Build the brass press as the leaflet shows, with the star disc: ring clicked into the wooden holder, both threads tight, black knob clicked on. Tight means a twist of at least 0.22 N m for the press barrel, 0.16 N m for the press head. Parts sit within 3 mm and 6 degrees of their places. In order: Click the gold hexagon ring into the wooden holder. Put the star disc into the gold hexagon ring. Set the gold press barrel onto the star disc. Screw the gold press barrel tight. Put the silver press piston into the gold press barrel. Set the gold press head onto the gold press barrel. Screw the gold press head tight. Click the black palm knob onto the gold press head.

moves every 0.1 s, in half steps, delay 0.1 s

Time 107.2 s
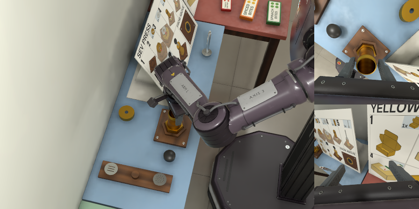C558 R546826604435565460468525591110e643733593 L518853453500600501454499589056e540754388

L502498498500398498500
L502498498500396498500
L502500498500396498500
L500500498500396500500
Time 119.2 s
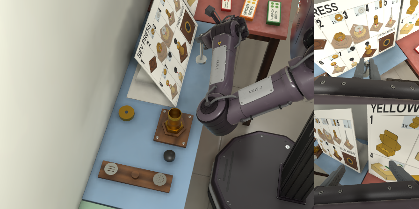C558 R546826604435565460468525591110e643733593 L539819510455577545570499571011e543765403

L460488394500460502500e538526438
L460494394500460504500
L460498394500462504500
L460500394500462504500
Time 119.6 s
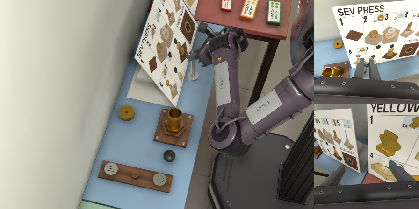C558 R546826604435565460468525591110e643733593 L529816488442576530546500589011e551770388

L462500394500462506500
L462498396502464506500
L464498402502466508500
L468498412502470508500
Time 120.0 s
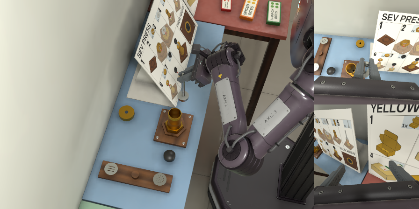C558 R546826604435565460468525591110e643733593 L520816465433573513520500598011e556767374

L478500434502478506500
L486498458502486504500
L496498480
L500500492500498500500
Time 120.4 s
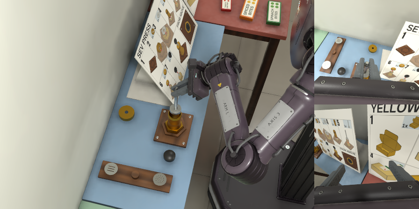C558 R546826604435565460468525591110e643733593 L515816453429571504506499600011e557760366

L502500496
hold
hold
L502506498500500502500
L502516498
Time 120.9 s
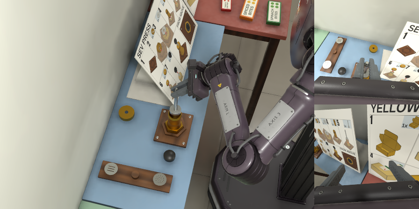C558 R546826604435565460468525591110e643733593 L515816453429571504505500600011e557760366

L502518498
L504518498
L504516498
L502512496
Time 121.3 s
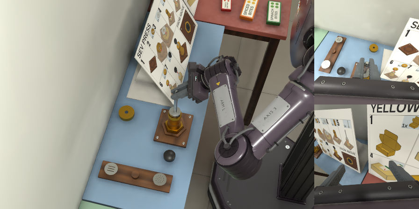C558 R546826604435565460468525591110e643733593 L516820453429570504505500600011e551755368

L502506496
hold
hold
L502512498
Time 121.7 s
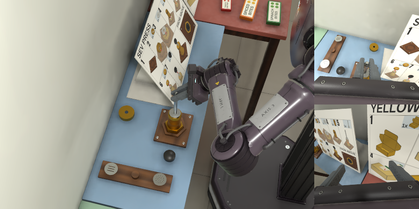C558 R546826604435565460468525591110e643733593 L516822453429570504505500600011e550753369

L502526498
L502538498
L504548498
L502554496
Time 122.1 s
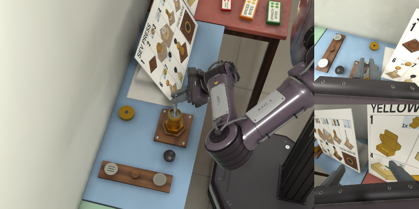C558 R546826604435565460468525591110e643733593 L516827453429570504505500600011e545749373

L502552496
L502544496
L502534496
L502524496
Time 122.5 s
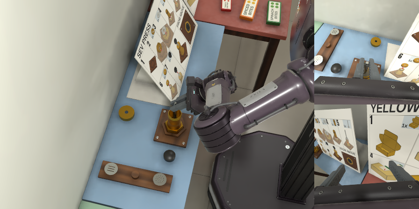C558 R546826604435565460468525591110e643733593 L515839453429570504505500600011e539746381

L504516498
L504508498
hold
L502504496500500500500
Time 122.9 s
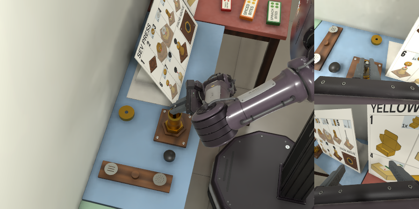C558 R546826604435565460468525591110e643733593 L516842453429570504505500600011e538746384

hold
L502504496500500500529
hold
hold
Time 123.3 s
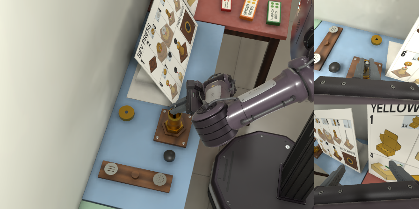C558 R546826604435565460468525591110e643733593 L516842453428570504505500600011e538746385

hold
hold
hold
hold
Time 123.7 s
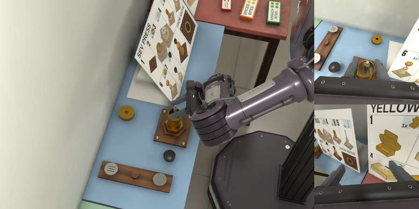C558 R546826604435565460468525591110e643733593 L516843453429570503505500600040e538747385

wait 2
L508488498
L516474498
L520460498500502498500
L512450500500504498508
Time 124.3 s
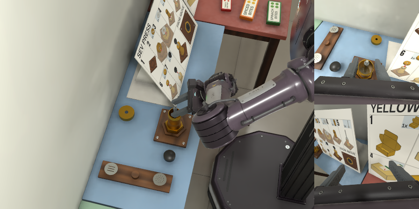C558 R546826604435565460468525591110e643733593 L517840453429570504505500600040e539746383

L480458506498514496500
L446474514498524494515
L416496522498530492500
L404516524496532490523
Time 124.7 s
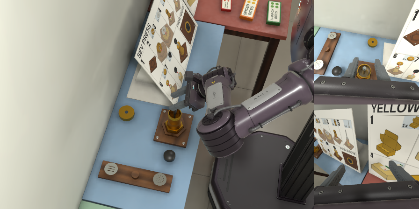C558 R546825603435565460468525591110e643733593 L513832455431572510515501599040e540742377

L406534524498532492500
L414550520498534494508
L426564518500536494500e496528526
L438576516500534496505e500546530
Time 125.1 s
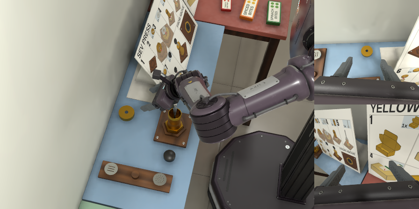C558 R546826604435565460468525591110e643733593 L492839461440577524539502592071e536736383

L456580510500528496500e500554540
L468572508502524498500e506554534
L480556504502518498500e508542526
L490536502502510500500
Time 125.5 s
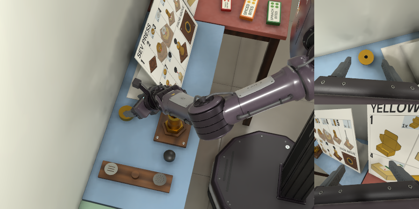C558 R546826604435565460468525591110e643733593 L480856464449578536559501581076e536746389

L496516502500504500500
L502506498500502500503
hold
hold
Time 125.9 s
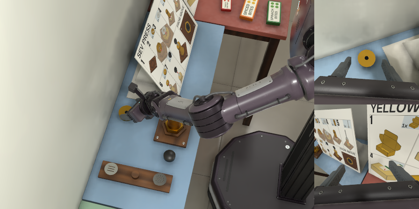C558 R546826604435565460468525591110e643733593 L479861465452578539563500578076e537750392

hold
L502498498500498500503
hold
hold
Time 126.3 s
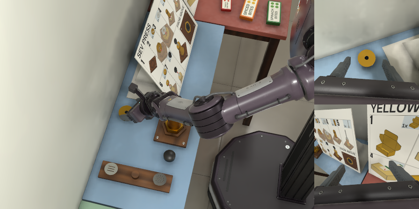C558 R546826604435565460468525591110e643733593 L479861465451578539562500578079e537750392

hold
L498508500
L494518504
L490528510500502500500
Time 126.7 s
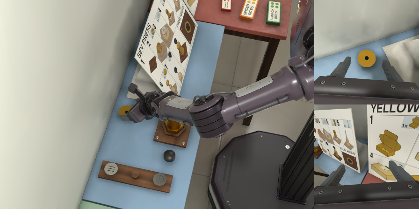C558 R546826604435565460468525591110e643733593 L478862465451578539562500578079e537750393

L486534510
L486534510
L488530508
L492524508
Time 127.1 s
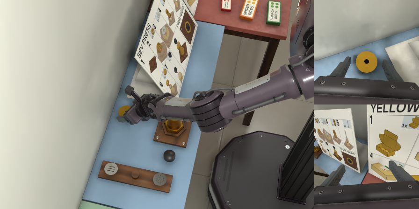C558 R546826604435565460468525591110e643733593 L475870468452579539563500578079e538756400

L494518506
L498510500
hold
hold
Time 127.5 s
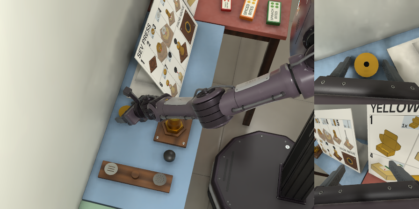C558 R546826604435565460468525591110e643733593 L474873469452578539563500578079e540761405

hold
hold
L502498498500500500494
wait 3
L502498498500500500494
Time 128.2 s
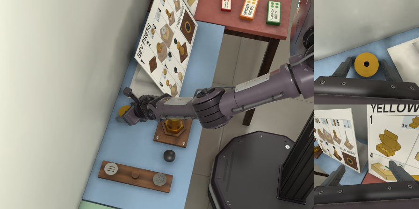C558 R546826604435565460468525591110e643733593 L474873469452579539563500578073e540761405

hold
L500498498500500500494
hold
L502498498502500500494
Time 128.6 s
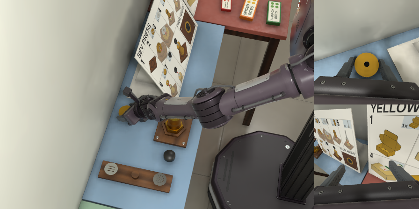C558 R546826604435565460468525591110e643733593 L473873469452579539563500578061e540761405

hold
L502498498500500500494
hold
L502490498
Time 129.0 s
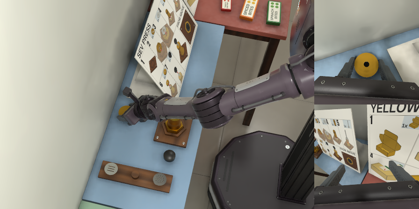C558 R546826604435565460468525591110e643733593 L473873469452579539563500578057e540761405

L504474498
L508448494500498502500
L520424490500494500500
L538412486500492500500
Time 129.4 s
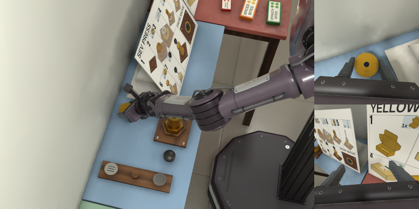C558 R546826604435565460468525591110e643733593 L475866469451579538562500579057e538756401

L556408482502490500500
L566412480502488500500e500446438
L568416478500488500500
L570420476500488498500
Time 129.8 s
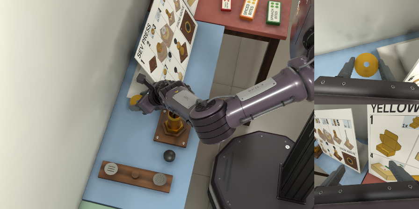C558 R546826604435565460468525591110e643733593 L487847465448578534555500583057e537743385

L576422476500488498500
L578434474500488500500
L576452474500486502500
L574472472500486500500
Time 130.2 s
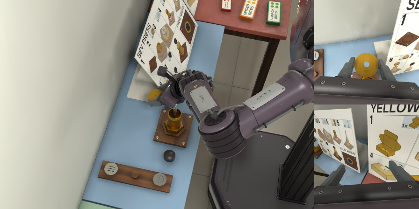C558 R546826604435565460468525591110e643733593 L503831460446579529547500588057e541736372

L574488470500488500500
L558498474500492500500
L530500482500494500500e504500494
L510498488e500496500
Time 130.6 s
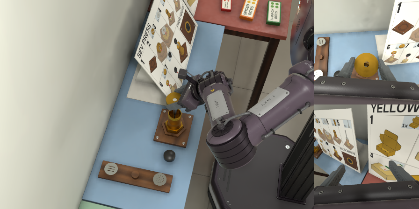C558 R546826604435565460468525591110e643733593 L516829454443579525540500592057e545736366

hold
hold
hold
hold
L502512498
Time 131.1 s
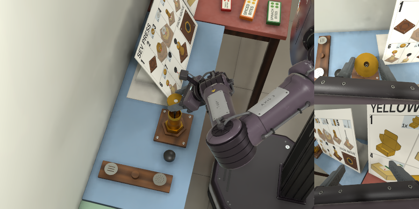C558 R546826604435565460468525591110e643733593 L517829454443579524539500592057e545735366

L502528498
L502542498
L502550498502500502500
L502548498
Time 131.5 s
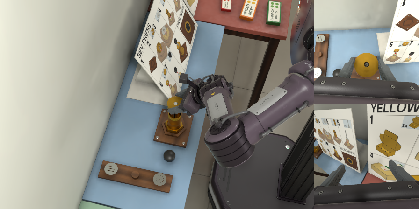C558 R546826604435565460468525591110e643733593 L517835454443579524539500592057e544737368

L502538498e502528510
L504528498e506526504
L504522498
L502518498
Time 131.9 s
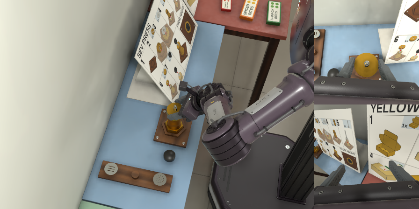C558 R546826604435565460468525591110e643733593 L517844454443578524539500592057e544743371

L502516498
L502508498
hold
hold
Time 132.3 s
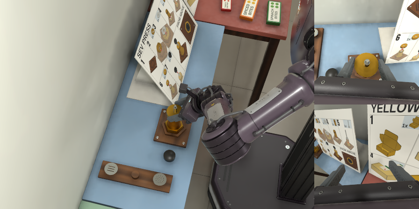C558 R546825603435565460468525591110e643733593 L517847454442578525539500592057e543744372

L502504496500500498510
L502502498498500496500
L504504498494500486500
L504504498490500474500
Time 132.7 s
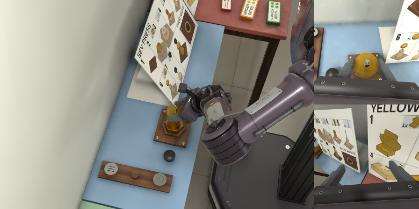C558 R546826604435565460468525591110e643733593 L517847454444580524539500592059e543744372

L502504496488500468500
L504502494486500466500
L506500494486500466500
L504500496486500468500
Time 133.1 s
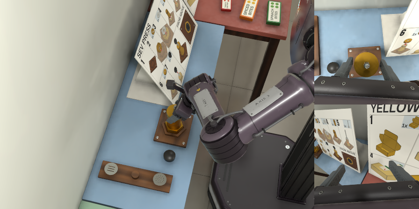C558 R546826604435565460468525591110e643733593 L517848454465592516539499592067e543746374

L504500496486500468500
L506500496484500468500
L506500494484500466500
L506498496488492468500
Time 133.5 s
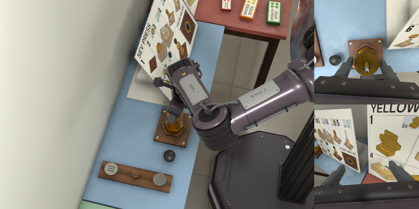C558 R546826604435565460468525591110e643733593 L518848453488599505539500592067e538745382

L504496498494454480500
L502498498498416494500
L502500496500398500500
L502500496500394500500
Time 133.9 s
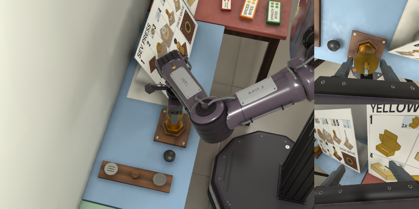C558 R546826604435565460468525591110e643733593 L518848453500600500497500600067e537748388

L502500496500394500500e508518500
L502500498500394500500
L500498498500394500500
L502500498500394500500
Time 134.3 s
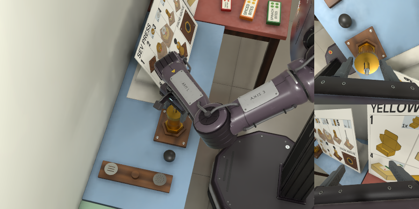C558 R546826604435565460468525591110e643733593 L519848453500600500425500567067e540752387

L502500498500394500500
L502498498500394500500
L502498498500394500500e502506504
L502500498500396500500e496498504
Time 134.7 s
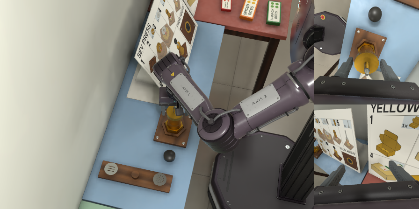C558 R546826604435565460468525591110e643733593 L518848453500600500400500492067e543758386

L502500498500396500500
L502498498500402500500e498498504
L502498498500438500500
L500498498500478500500
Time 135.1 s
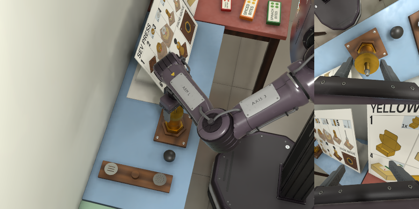C558 R546826604435565460468525591110e643733593 L518848453500600500431500427067e542758386

hold
L502498498502500500494
hold
L502500496
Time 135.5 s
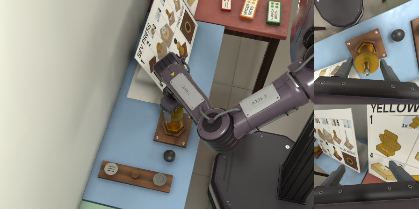C558 R546826604435565460468525591110e643733593 L518848453500600501435500424067e542757386

hold
hold
L502498498500500500494
hold
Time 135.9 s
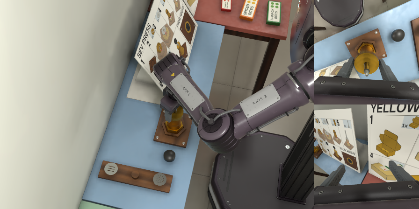C558 R546826604435565460468525591110e643733593 L519848453500600501435500424057e543757386

L502498498500500500494
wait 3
L502500498
L502502498500508500500
L502502498500544500500
L502502498500584500500
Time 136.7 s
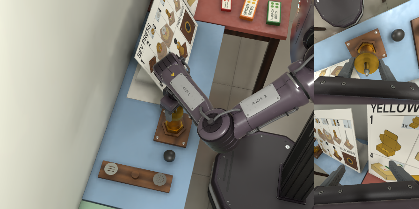C558 R546826604435565460468525591110e643733593 L519848453500600500433500426057e542757386

L502502498500600500500e484478508
L502502498500604502500
L502502498500604502500
L502502498500604502500
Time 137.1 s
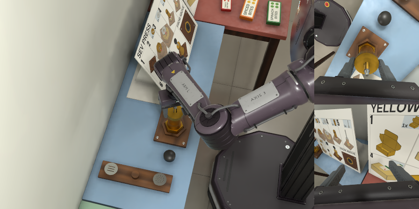C558 R546826604435565460468525591110e643733593 L518848453500600500401500486057e540753387

L502502498500604502500
L502502498500604502500e486476512
L502502498500604502500
L502502498500604502500
